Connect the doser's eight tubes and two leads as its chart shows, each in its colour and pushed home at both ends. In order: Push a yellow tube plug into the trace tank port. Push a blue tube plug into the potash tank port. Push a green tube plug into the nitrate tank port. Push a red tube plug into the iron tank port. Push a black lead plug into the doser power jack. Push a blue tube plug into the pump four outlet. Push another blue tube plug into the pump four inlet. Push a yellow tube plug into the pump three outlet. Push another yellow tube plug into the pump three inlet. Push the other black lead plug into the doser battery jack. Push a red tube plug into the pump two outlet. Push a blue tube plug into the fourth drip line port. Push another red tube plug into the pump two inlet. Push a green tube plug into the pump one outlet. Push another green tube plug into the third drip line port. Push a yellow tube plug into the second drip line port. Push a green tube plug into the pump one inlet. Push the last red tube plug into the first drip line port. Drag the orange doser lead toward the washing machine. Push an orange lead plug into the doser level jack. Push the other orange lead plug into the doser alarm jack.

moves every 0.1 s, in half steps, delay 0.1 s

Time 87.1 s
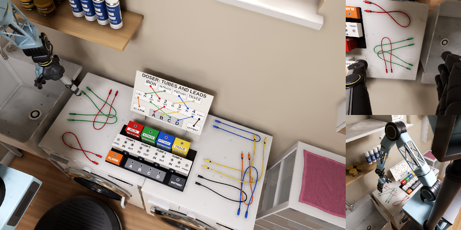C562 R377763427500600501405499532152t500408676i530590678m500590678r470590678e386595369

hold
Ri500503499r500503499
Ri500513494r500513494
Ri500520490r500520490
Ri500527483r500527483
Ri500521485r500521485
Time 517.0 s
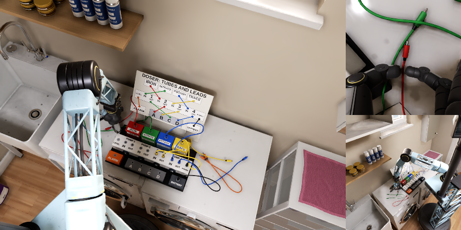C562 R427847418489599498445496583006t500484658i530621660m500513660r470625657e433673372

Rt500503500m500495500
Rt500504500m500496500
Rt500504500
Rt500504500
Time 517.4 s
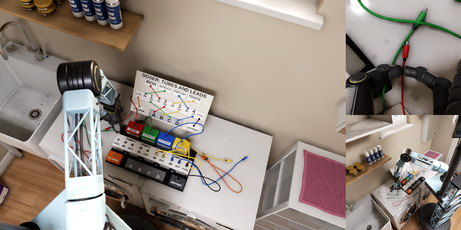C562 R427847418489599498445496583000t500487658i530621661m500508661r470625657e434673372

Rt500501499i500503497m500496498r500499501
Ri500500499m500495497r500495505
Rt500501498i500499501r500493506
R501498498i500499501m500496498r500493506
R501496498t500502499
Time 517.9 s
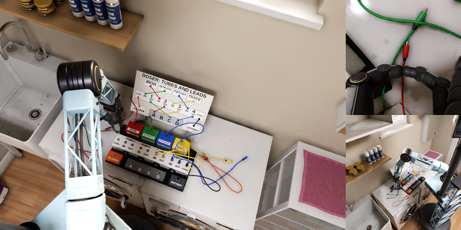C562 R427847418489599498445496583000t500488658i530617663m500507660r470619661e434673372

R500492500i500499500r500495504
R500488500
R500488500i500499500
Rt500501499i500495504
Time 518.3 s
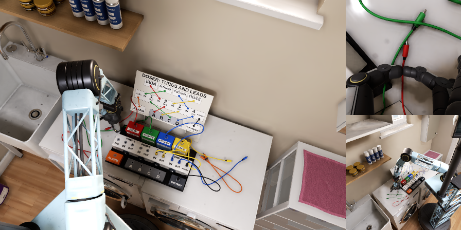C562 R427845418489599498445496583000t500488658i530616664m500507660r470614666e434672371

Ri500494504m500497498
hold
hold
R497500501502514497500t500500499i500501499m500499499r500501499
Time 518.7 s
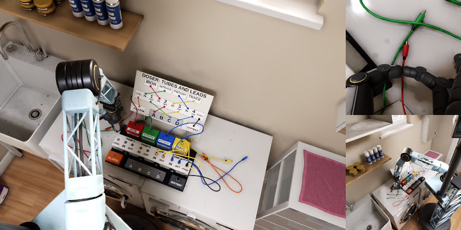C562 R427845418489599498445496583000t500487657i530610668m500507660r470614666e433671371

R493500501505528491500t500497500i500507495m500504500r500505496
R488500500504534489500t500493500i500511492m500510500r500510492
R490500501504534489500t500492501i500513490m500511500r500510492
R492502502504534489500i500508493
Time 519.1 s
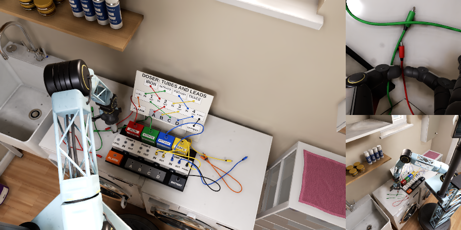C562 R426845418495600502462497592006t500483657i530618662m500513660r470621661e426671370

R493502501502534488500t500497500i500504496
R490502501502532488500m500501500
R490502501502530488500
R499506502500520491500
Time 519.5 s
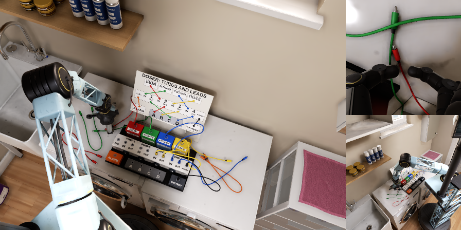C562 R424846419504600504485497599016t500479657i530624657m500519660r470624657e411673366

R505510503i500500501
R508508502t500501500
R505504498i500500501
hold
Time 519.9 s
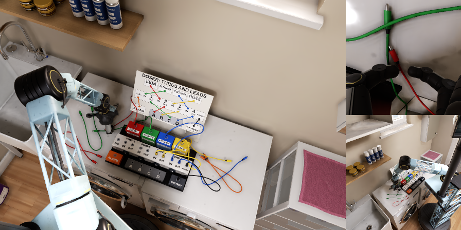C562 R425847419507600503492497600016t500479657i530625657m500519660r470624657e404676365

hold
Ri500501499
R504502500i500502498
R507506499500498500500
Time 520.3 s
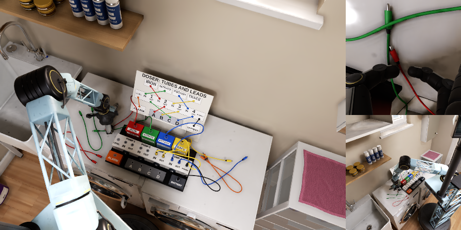C562 R425847419507600503491497600015t500480657i530623659m500519660r470624657e404676365

R509508500
R506508501
R504508500
R504508500
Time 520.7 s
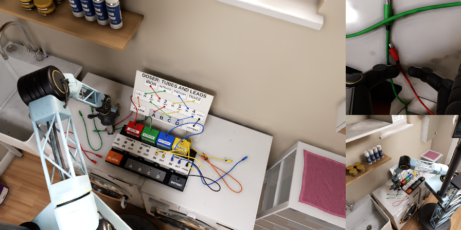C562 R427849419507600503491498600015t500480657i530623659m500519660r470624657e406677366

R506506501
R506506501
R506508501t500500501
R506508501
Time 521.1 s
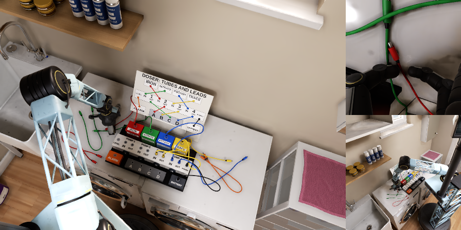C562 R428851419507600503491498600015t500480657i530623659m500519660r470624657e407679367

R509508500
R500498500t500499501
Rt500499501
hold
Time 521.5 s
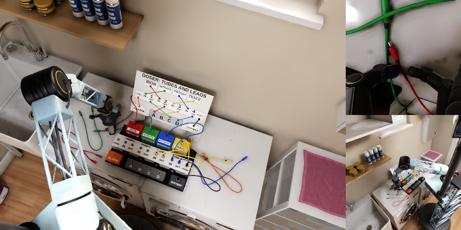C562 R428851420507600503491498600015t500480658i530623659m500519660r470624657e407679367

hold
hold
hold
Rt500503500i500502498m500497500
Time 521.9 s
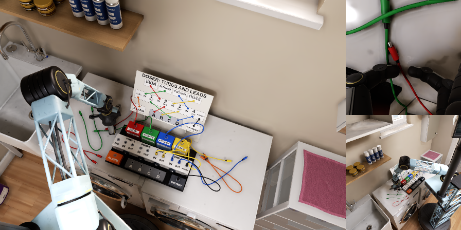C562 R428851420507600503491498600015t500480658i530623659m500519660r470624657e407679367

Rt500505500m500495500
hold
Rt500504500m500495500
Rt500503500m500495500
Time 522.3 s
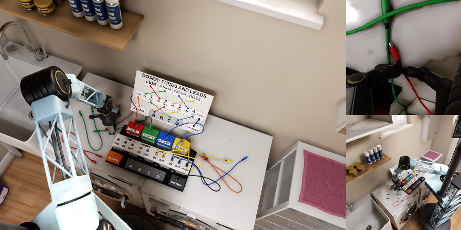C562 R428851419507600503491498600007t500484658i530622660m500514660r470624657e407679367

Rt500503500m500495500
Rt500504500m500495500
Rt500504500m500495500
Rt500505500m500495500
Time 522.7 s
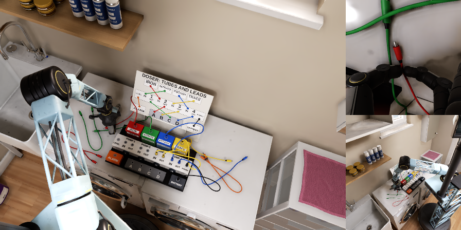C562 R428851419507600503491498600000t500486658i530622660m500509661r470624657e407679367

Rt500500499m500494499
Rt500502498m500496497
Rt500506496i500499500m500491494r500497502
R501502498t500509495i500496503m500488492r500493506
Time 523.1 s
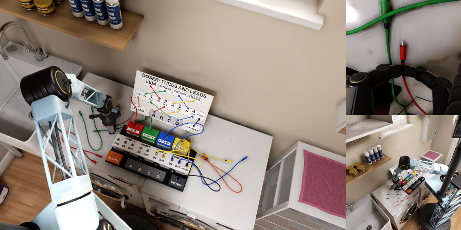C562 R428851420507600503491498600000t500486659i530622660m500508661r470624657e407679367

Rt500509495i500493506m500487492r500490508
Ri500494505r500492506
Ri500494505r500495504
Ri500493505r500498501
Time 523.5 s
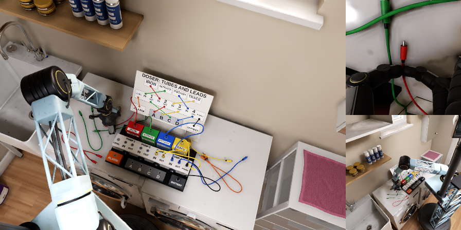C562 R428851420507600504491497600000t500487658i530615665m500508661r470610669e407679367

Rr500499501
R501500498i500494504r500498501
R501498498r500496503
R502494497i500494504
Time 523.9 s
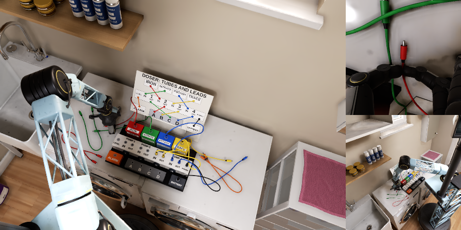C562 R428850420506600504491496599000t500487659i530613667m500508661r470609670e408678367

R502490497i500493505
R501490498i500493504r500501500
Ri500496502
hold
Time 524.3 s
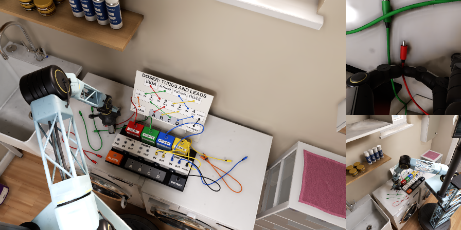C562 R428849419506600504491497600000t500487659i530606671m500508661r470607671e407677367

Ri500496502
Ri500494503
R496490507500506500500i500494503
R488476521502520501500i500494503
R482468545504532505500i500494503
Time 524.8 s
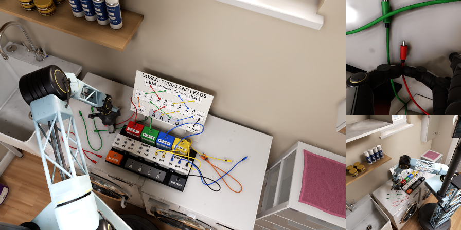C562 R428848420507600503492497600000t500487659i530602673m500508661r470607671e407677366

R477470565506542506500i500495502
R480478578506548506500
R478486584507548504500i500498501
R481494588507548504500
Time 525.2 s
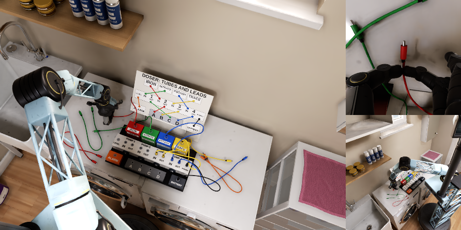C562 R424842432504600505521494598000t500487659i530595676m500508661r470607671e402679365

R485500588505548503500e470568504
R490508588503548502500
R491514586503548499500
R495520584503546499500
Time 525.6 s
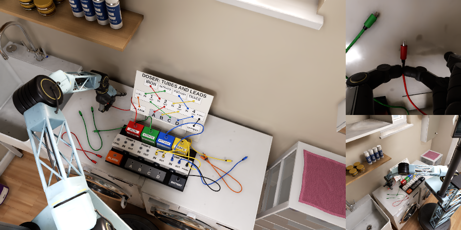C562 R420842451505600506554492584000t500487659i530595676m500508661r470607671e396693366

R496520578503540499500
R497522558502528501500
R499528527502514501500
R503526506
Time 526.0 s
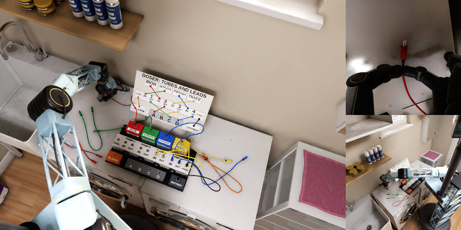C562 R419846467507600504576492565000t500487659i530595676m500508661r470607671e399712369

R501514498
R500502500503498502500
hold
hold
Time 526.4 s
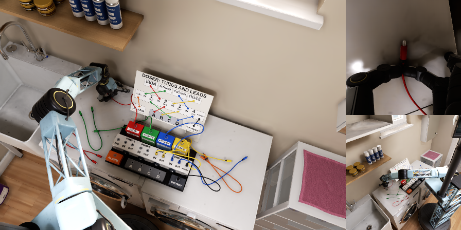C562 R419850467507600505577491563000t500487659i530595676m500508661r470607671e400715370

R500500500500500500500
hold
hold
Rt500506496i500502499m500490493r500502498
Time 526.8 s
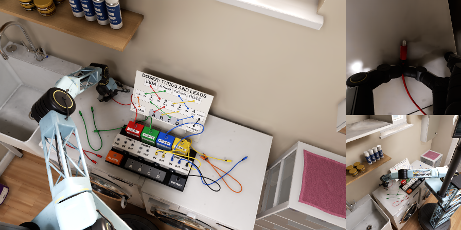C562 R419850467507600506577491563000t500487659i530595676m500508661r470607671e400715370

Rt500497498i500512493m500501497r500509494
Rt500487501i500524486m500515499r500511492
Rt500484501i500519488m500519500r500519485
R501500498t500486501i500515489m500517501r500513489
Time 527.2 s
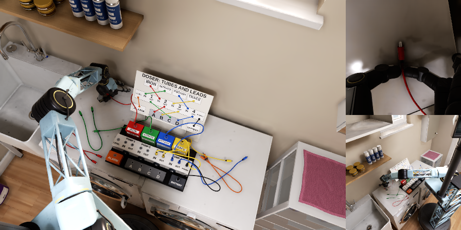C562 R419850468507600506577491563018t500478659i530617664m500519660r470616664e400715370

Ri500505496r500508493
Rt500497499m500503500r500504496
Ri500505496r500505496
Ri500505496
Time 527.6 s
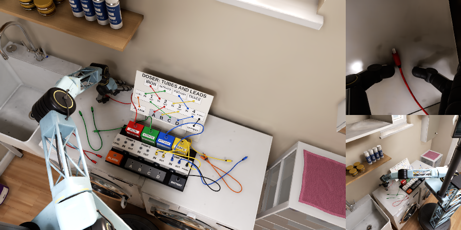C562 R420850467507600506577491563033t500471658i530621661m500527660r470621660e400715370

Rr500503497
hold
hold
hold
hold
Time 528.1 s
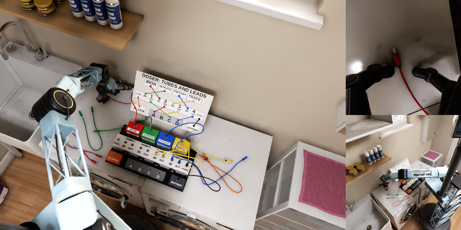C562 R420850467507600506577491563034t500470658i530625657m500527660r470625656e400715370

R500492500
R500478500
R500458500
R501442498
R500428500e485448490
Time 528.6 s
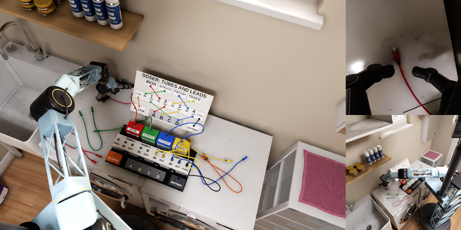C562 R419846467507600506577491563034t500470658i530625657m500527660r470625656e399711369

R500420500e484450491
R500424500m500499500
R500436500t500502499i500498502m500496498r500497503
R501460498t500501500i500500499m500499500r500500501
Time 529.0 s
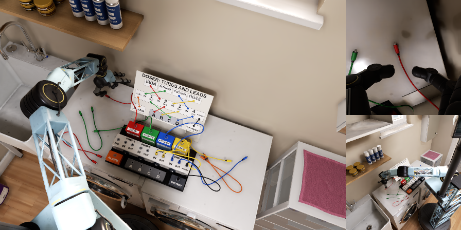C562 R419829467507600506577491563033t500471658i530625657m500527660r470625656e396697367

R502482501t500502500i500499500m500498500r500499501
R503496499t500503499i500498502m500496499r500497502
Rt500499500i500503497m500499500r500501499
Rt500500501m500501501r500504496
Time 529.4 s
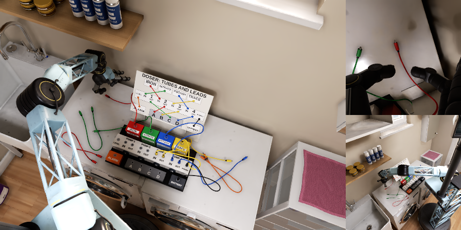C562 R419825467507600506577491563029t500472657i530620661m500524659r470622659e396695367

Ri500505496r500503497
R498500495t500501501i500504496m500499501r500503497
R492494473500498500500t500505500m500495500
R484486447501494498500t500506500
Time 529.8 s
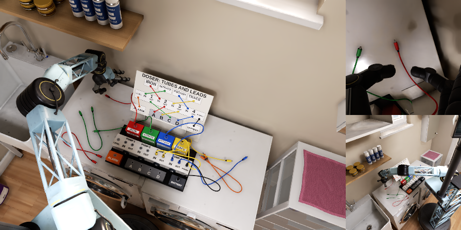C562 R419825467507600506577491563029t500472658i530623658m500525660r470620661e396695366

R475478417501490498500m500495500
R468476397499488497500t500504500e443420446
R467474386500488496500t500499500m500499500
R464474379500486496500t500501498i500498502m500495498r500503497
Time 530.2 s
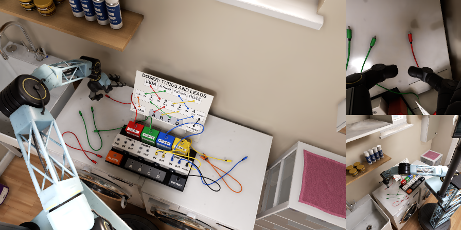C562 R415821452507600507573490568018t500478658i530624657m500519660r470620661e388681358

R462472376500486496500t500500499i500501500m500499500r500505496
R464472375499486497500i500500501m500499499e459420429
R463472374499486497500t500502501i500501499m500502501e465424428
R467474374500486496500
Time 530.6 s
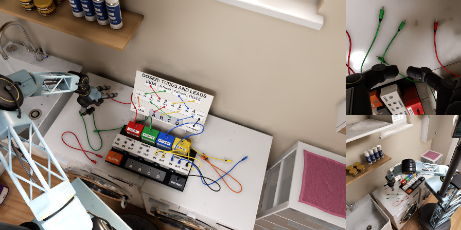C562 R406815423509599510564487576015t500478657i530625656m500517659r470622659e377658340

R484480372500488496500t500501500i500501499
R503488371497488496500i500504497
R516504372497486496500
R520520374499486497500i500501499
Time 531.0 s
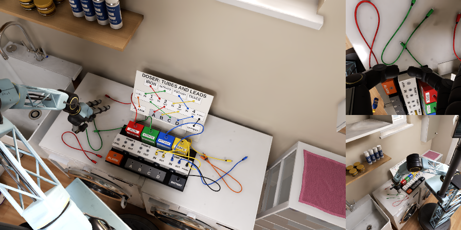C562 R403811399510599512557485581015t500480658i530623658m500518660r470623659e377646331

R511542378499486497500r500502498
R498560389499486497500
R490580415499488497500
R492592441501488498500r500503497
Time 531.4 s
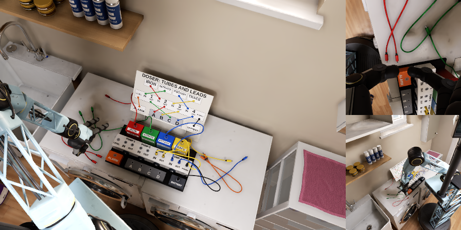C562 R405819374511598514547483587015t500480658i530625657m500518660r470623659e388640335

R498598467500492500500e538580583
R501594487e526586572
R499578497e521576557
R500558500e521558544
